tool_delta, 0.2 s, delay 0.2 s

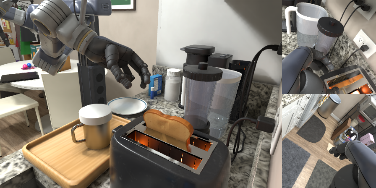R -609 97 769, 0 100 0, -60 0 -80, 96, tips 15 -12 123, 21 106 124, 4 106 125, -13 107 122, -28 104 102. L -9 126 391, 49 61 -62, -71 -14 -69, 36, tips 15 -22 124, 24 -72 126, 7 -72 125, -10 -40 66, -22 -40 59. Camera 400, 1 37 93, 100 -2 0

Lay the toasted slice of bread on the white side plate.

R500500500 L519499551504498499498t500499500i500501500m500501500r500500500l500500500
